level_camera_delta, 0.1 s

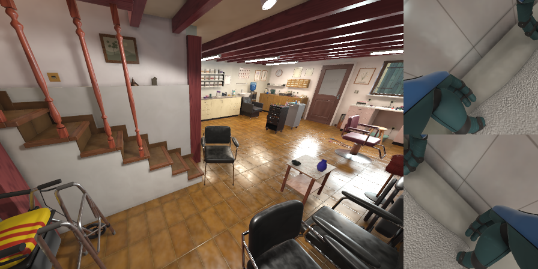R -2184 692 2353, 14 99 8, -85 17 -49, 33, tips 15 23 124, 21 71 125, 4 71 126. L -2091 690 2179, 20 98 10, 88 -22 42, 33, tips 15 -23 124, 21 -71 125, 4 -71 125. Base. Camera 1580, 0 39 92, 100 -1 0

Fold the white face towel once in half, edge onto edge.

R498515498500500501500t500499501i500501501m500501500 L499516498499500500499t500500500i500500500m500500500 B500500500
